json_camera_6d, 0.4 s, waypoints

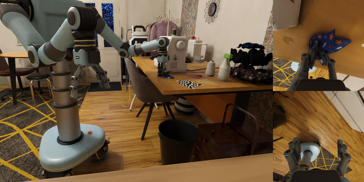R -155 5 553, 2 95 31, -59 26 -76, 104. L 187 -118 1188, 1 94 33, 45 29 -85, 3. Camera 1032, 0 -94 -33
{"right": {"position": [-0.155, 0.005, 0.553], "rotation": [0.803, 0.167, -0.571, -0.595, 0.263, -0.760], "gripper": 0.104}, "left": {"position": [0.187, -0.118, 1.188], "rotation": [0.895, -0.154, 0.419, 0.447, 0.291, -0.846], "gripper": 0.003}}

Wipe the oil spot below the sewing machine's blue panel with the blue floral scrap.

{"right": {"position": [-0.155, 0.005, 0.553], "rotation": [0.803, 0.168, -0.572, -0.595, 0.262, -0.759], "gripper": 0.104}, "left": {"position": [0.167, -0.132, 1.233], "rotation": [0.981, -0.064, 0.181, 0.192, 0.325, -0.926], "gripper": 0.006}}
